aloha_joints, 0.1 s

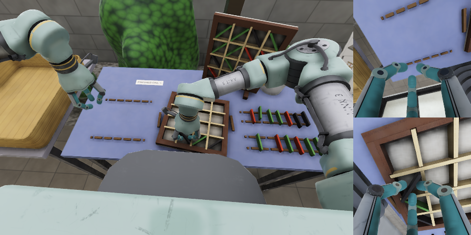R joints 87 13 -111 115 -127 84 -46, 369 -12 41, 0 0 -100, 59 -81 0, 22, tips 0 -21 146, 15 9 146, -16 10 146. L joints 98 65 -98 119 -121 106 -57, 414 328 175, 0 0 -100, 21 -98 0, 21, tips 0 18 147, 17 -9 147, -16 -9 147. Torso joints 379. Base. Camera 96 7 600, 54 4 -84, 7 -100 0
[1.712, 1.128, -1.714, 2.075, -2.109, 1.848, -1.003, 0.15, 0.000, 0.018, 0.147, 0.017, -0.009, 0.147, -0.016, -0.009, 0.147, 1.520, 0.235, -1.946, 2.008, -2.217, 1.474, -0.809, 0.15, 0.000, -0.021, 0.146, 0.015, 0.009, 0.146, -0.016, 0.010, 0.146, 0.379, 0.000, 0.000, 0.000]

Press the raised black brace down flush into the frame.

[1.712, 1.128, -1.714, 2.075, -2.109, 1.848, -1.004, 0.14, 0.000, 0.018, 0.147, 0.016, -0.009, 0.147, -0.016, -0.009, 0.147, 1.524, 0.236, -1.943, 2.011, -2.214, 1.476, -0.809, 0.17, 0.000, -0.020, 0.147, 0.017, 0.010, 0.147, -0.018, 0.011, 0.146, 0.379, 0.000, 0.000, 0.000]
